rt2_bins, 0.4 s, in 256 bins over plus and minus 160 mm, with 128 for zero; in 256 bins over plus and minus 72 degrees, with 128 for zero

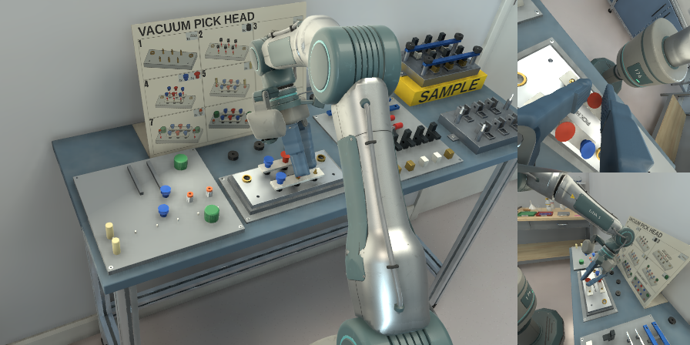R 484 -173 71, -65 -3 -76, -42 85 33, 21. Camera -151 403 824, 60 -44 -67, -51 -86 11

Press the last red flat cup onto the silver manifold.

0 128 129 120 128 128 128 223
